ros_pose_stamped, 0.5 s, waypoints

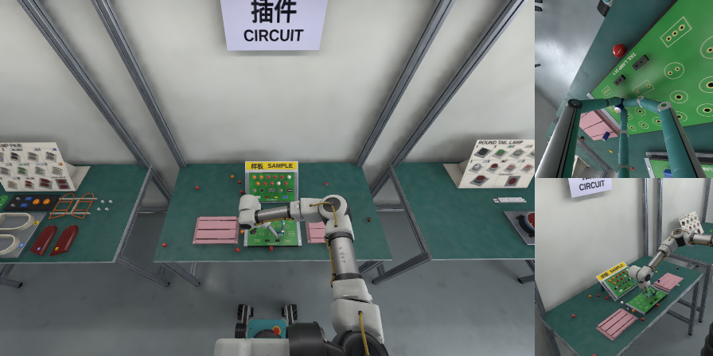R 509 -68 801, -7 -51 -86, 94 26 -23, 9, tips 0 -13 198, 4 3 198, -14 8 199. Base. Camera 75 -2 1882, 58 0 -81, 0 -100 0
pose: {position: {x: 0.5085, y: -0.0678, z: 0.8007}, orientation: {x: 0.562, y: 0.782, z: -0.237, w: 0.126}}
gripper: {position: 0.0092}
thumb: {thumb_x: 0.0000, thumb_y: -0.0126, thumb_z: 0.1981}
index: {index_x: 0.0036, index_y: 0.0025, index_z: 0.1975}
middle: {middle_x: -0.0141, middle_y: 0.0076, middle_z: 0.1989}
base: {forward: 0.0000, left: 0.0000, turn_left: 0.000}

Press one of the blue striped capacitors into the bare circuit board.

pose: {position: {x: 0.5065, y: -0.0718, z: 0.8207}, orientation: {x: 0.563, y: 0.782, z: -0.237, w: 0.126}}
gripper: {position: 0.0000}
thumb: {thumb_x: -0.0010, thumb_y: -0.0066, thumb_z: 0.1961}
index: {index_x: 0.0050, index_y: 0.0036, index_z: 0.1978}
middle: {middle_x: -0.0038, middle_y: -0.0020, middle_z: 0.1949}
base: {forward: 0.0001, left: 0.0000, turn_left: 0.000}
